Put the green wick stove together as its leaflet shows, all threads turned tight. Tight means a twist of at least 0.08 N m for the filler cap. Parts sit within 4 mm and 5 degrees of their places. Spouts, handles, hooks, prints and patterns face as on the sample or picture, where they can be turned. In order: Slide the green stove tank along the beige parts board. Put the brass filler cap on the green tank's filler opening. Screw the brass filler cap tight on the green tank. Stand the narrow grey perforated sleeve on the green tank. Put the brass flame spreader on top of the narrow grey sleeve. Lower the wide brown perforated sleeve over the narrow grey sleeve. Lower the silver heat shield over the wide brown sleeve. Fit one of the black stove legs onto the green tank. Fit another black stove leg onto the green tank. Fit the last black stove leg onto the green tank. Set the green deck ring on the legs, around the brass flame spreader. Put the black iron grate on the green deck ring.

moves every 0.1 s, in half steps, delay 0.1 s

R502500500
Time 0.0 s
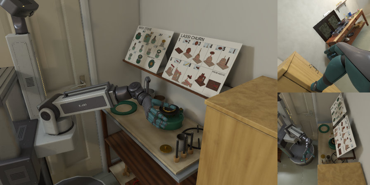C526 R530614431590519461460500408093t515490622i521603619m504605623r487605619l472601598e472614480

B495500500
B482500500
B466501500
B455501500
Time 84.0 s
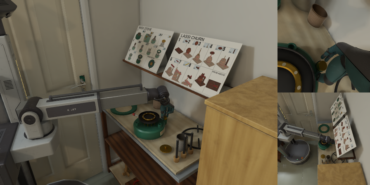C526 R538691545491598484548518586044t515518622i524577623m506577623r492531578l482533570e509636522

R502500500500488500500
hold
hold
Rt500501500i500498500m500499500
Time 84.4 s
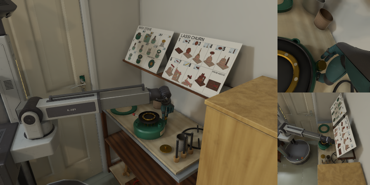C526 R538691545494598483534518592044t515518622i524577623m506577623r492531578l482533570e511636521

Rt500504500i500494500m500496500
Rm500496500
Rt500504500i500494500m500496500
Rt500504500i500494500m500496500
Rt500504500i500494500m500496500
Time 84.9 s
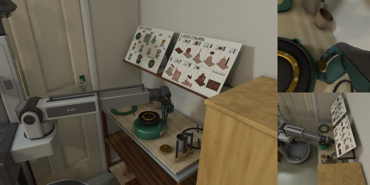C526 R538691545493598483534518592034t515522622i524570623m506573623r492531578l482533570e511636521

Rt500504500i500494500m500496500
Rt500504500i500499500m500496500
Rt500504500m500496500
Rt500499500m500496501
Rt500504499i499493499m500499500
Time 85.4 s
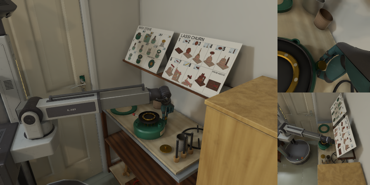C526 R538691545493598483534518592027t515526622i524567624m506568623r492531578l482533570e511636521

Rt501512496i499489498m500495498r500499497l501499498
Rt502520493i498487497m500492496r500499496l502499496
Rt502519494r500499496
Rt502518494r500499496l502499496
Rr500499496l501499496
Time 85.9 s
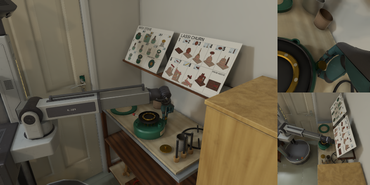C526 R538691545493598483534518592023t515528622i524565623m506567622r492530575l483531566e511636521

Rm500492497r500499496l501499496
Rt502518494i498488497r500499496l501500496
Rt502519494m500491497r500499496l501500496
Ri498487497r500499496
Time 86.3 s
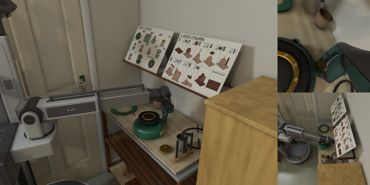C526 R538691545494598484534518592023t515528622i524565623m506567622r492529570l484530561e511636521

R500498498500506502500t502520493r500499496l500500497
R500498498500512502500m499490496r500500496
R502500498500520500500
R502500498500526500500
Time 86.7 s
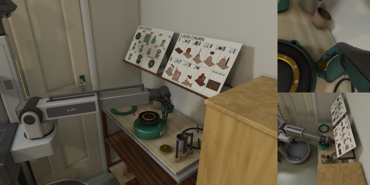C526 R538691545492598484540518590023t514528622i524565623m506567623r492528566l483530557e511636521

R502500498500534500500t505520493r500500497
R504500498500540500500
R504500498498542500500
R504500498498542500500
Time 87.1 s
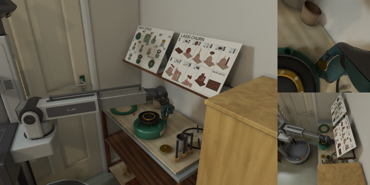C526 R538691545488598487561518577022t511528621i525564623m506567622r492528565l483530557e506636522

R504500496500542498500t509520493m500489496r499501498
R504498496500540498500
R502500496498536500500
R502500496498532500500
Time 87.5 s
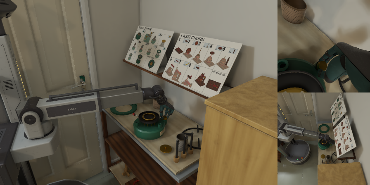C526 R538691545485598491581518556022t513528622i525563623m506567622r492529564l483530557e502636525

R502500496498526500500
R502500496500518500500
Rt501518494m499488496
Rt498517494i498492498m499488495
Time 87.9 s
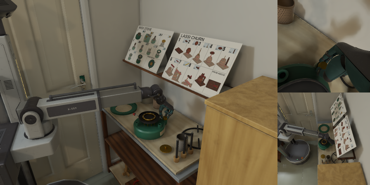C526 R538691546484598493589518542019t520530621i524561623m506567622r492529564l483530557e499636527

hold
hold
R502498494498506500500
R502498494498512500500t497517494
R502500494500520502500
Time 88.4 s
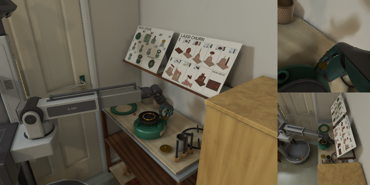C526 R538691546484598493590518540019t519530621i524561623m505567622r492529564l483530557e499636528

R500500496500528502500
R500498494500534500500
R500500496500538500500
R498500494500540502500i499495499m500485495
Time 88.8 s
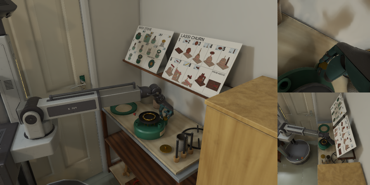C526 R539691545483598496596518522018t516531621i523559622m505569622r492529564l483530557e497636530

R498500494498542502500
R498500494498542502500
R496500494500542502500t500512495m500485495
R494502494500538502500t499510496i500498499m500485495
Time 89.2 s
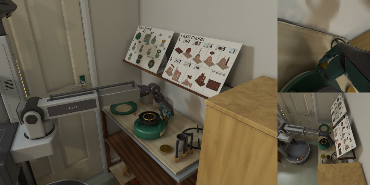C526 R539691545483598501598517492014t516535620i523557622m506571623r492529564l483530557e496636535

R492502494498532502500t499508497
R492502496498524502500
R492502496500516502500t498506498
R492502494500510502500t499505498i500499500
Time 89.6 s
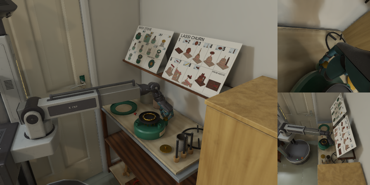C526 R539691545484599505594517470012t516538619i523556622m508574624r492529564l483530557e496636539

hold
Rm497482494
Ri499500500
Rt500504499m498486496r500500499
Rt500501500i500499500m500495499l501500500
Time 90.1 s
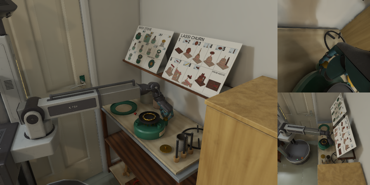C526 R539691545485599506593516466013t515538619i523557622m507574624r492529564l483530557e496636539

Rt500499500i501500500m501500500r499500500l499500500
Rr499500500l499500500
Rt500498500i500501500m500499500r500500499l500500501
Rm499499499r501500500l501500500
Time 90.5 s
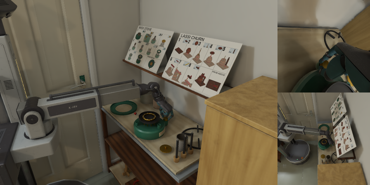C526 R539691545484599506592517466017t515537619i524558622m509578624r491529564l482530556e496636539

Rt500497500i499502500m499501499
Rt500492501i499508501m499503499r500500503l501500502
Rt500487502i500515501m498506499r500499505l500501506
Rt500486502i500520499m498507499r499502509l500501510
R500502498t500490501i499518498m498505499r499502507l500501506
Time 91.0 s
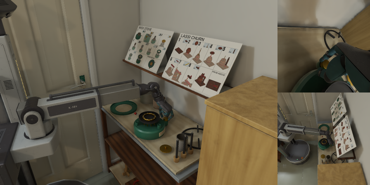C526 R538691545484599506592517466030t515529620i524566623m508582623r492528567l483531559e496636539

Rt500494501i499507499m499500500r499501504
Ri500499500m500497500r500501503l500501502
Ri501495501m500496500r500501503l500501503
Rm500496500r500501503
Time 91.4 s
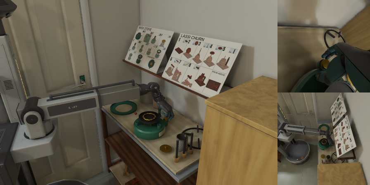C526 R538691545484598506592517466049t515519622i523582622m506586622r491530574l482531565e496636539

Rl500501505
hold
Rm500498501l500500502
Rl500500501
Rt500496500i500503500m500501500
R500490500t500493500i500507500m500505500
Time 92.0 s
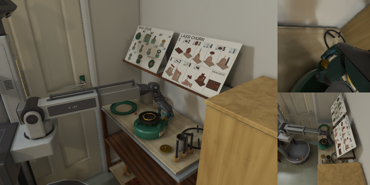C526 R538691545484598506592517466046t515519622i524577623m506582623r491531578l482532570e496636539

R500474500t500490500i500510500m500510500
R500460498t500489500m500512500
R500452498t500489500i500510499m500511500
R490454488502498498500t500489499i500511498m500510499
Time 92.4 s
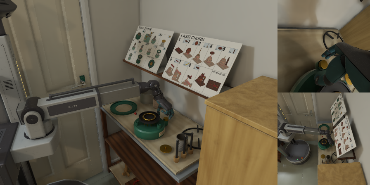C526 R538686545484598506592517466065t515509622i524586623m506591623r491531578l482532570e496632539

R476464472504494496500t500492500
R461472453504490492500t500495500m500502500
R447478439506488490500m500499500
R437482427508490488500m500498500
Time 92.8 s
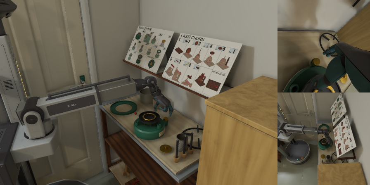C526 R535678541486599507594516469085t515498622i524597621m506600623r491531578l482532570e489625532

R435486419510490486500
R435490415510492486500
R437492413510496488500
R447492413512506490500
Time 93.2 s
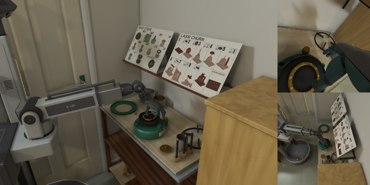C526 R520674523496599514597507478086t515497622i524597621m506599623r491531578l482532570e469625513

R461492415512516492500
R481492424510526494500
R501494436510536498500
R521494450510546498500
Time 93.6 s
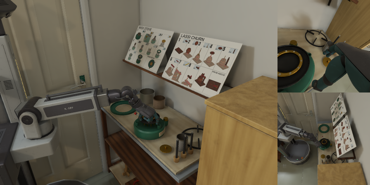C526 R511672506505597522595503468086t515497622i524597621m506598623r491531578l482532570e456626497

R535496462508554498500
R544498471506558498500
R550498479506560496500
R554500485504560494500
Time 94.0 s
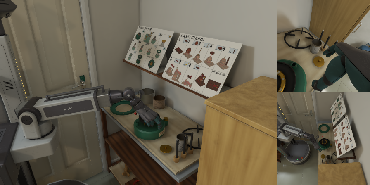C526 R517671496515596525576505436086t515497622i524597621m506598623r491531578l482532570e461625497

R558502489504560492500
R558504491502560490500
R558506493500560490500
R560508495500558490500
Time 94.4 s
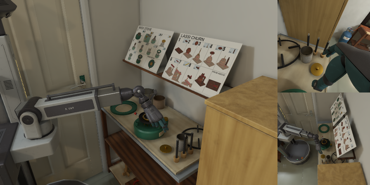C526 R529671493531593518541504409086t515497622i524597621m506598623r491531578l482532570e475626504

R562508497500558490500
R562512495498558490500
R562516497496558490500
R558524497496550490500
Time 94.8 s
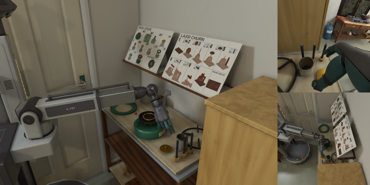C526 R542673491542591501498502400086t515497622i524597621m506598623r491531578l482532570e494629514

R550532497496542492500
R536532496496528496500
R524530496498514498500
R512520496500506500500
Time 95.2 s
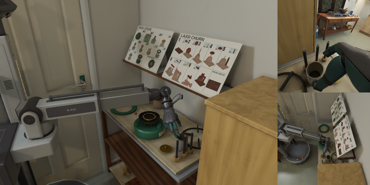C526 R553679490545588484468499405086t515497622i524597621m506598623r491531578l482532570e512636520

R504508498500502500500
hold
hold
R500502500
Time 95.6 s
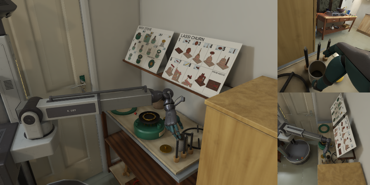C526 R555682490545588483465499406086t515497622i524597621m506598623r491531578l482532570e514639520

R504516498
R510530498
R512536498
R510536496500498500500
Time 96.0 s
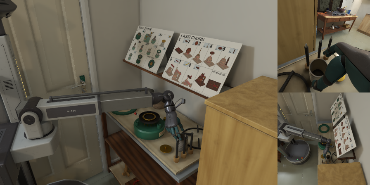C526 R556686489545588483465499406086t515497622i524597621m506598623r491531578l482532570e515641520

R508532496
R506526496
R504514498
hold
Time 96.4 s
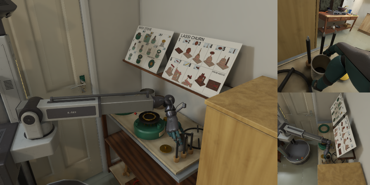C526 R557692489545588483466499406086t515497622i524597621m506598623r491531578l482532570e517648520

hold
Rt500501500i500488502m500497500
R502500500t500504500i500485502m500494500
hold
Rt500504500i500497500m500494500
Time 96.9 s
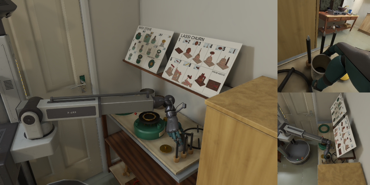C526 R557693489545588483466499406079t515498622i524588623m506596623r491531578l482532570e517648520

Rt500504500m500495500
Rt500504500m500495500
Rt500504500m500495500
Rt500505500m500495500
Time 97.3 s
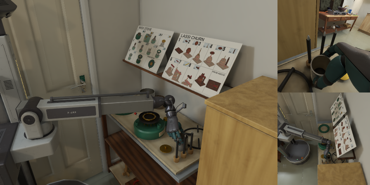C526 R557693489545588483466499406068t515503622i524585623m506589623r491531578l482532570e517648520

Rt500505500m500495500
Rt499500500m500495500
Rt500499500m500495500
Rt500506500i499495501m500499500
Rt501515499i499491500m500496499r500499497l501499498
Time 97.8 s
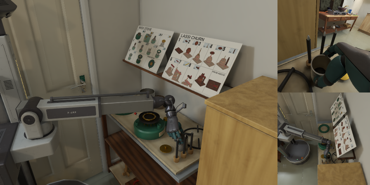C526 R557693489545588483466499406064t515505622i524585623m506583623r491531578l482532570e517648520

Rt501521498i499489500m500493499r500499496l501499496
Rt501521498i499489500m500492499r500499496l502499496
Rt501521497i499488500m500491499r500499496l502499496
Rr500499496l501500496
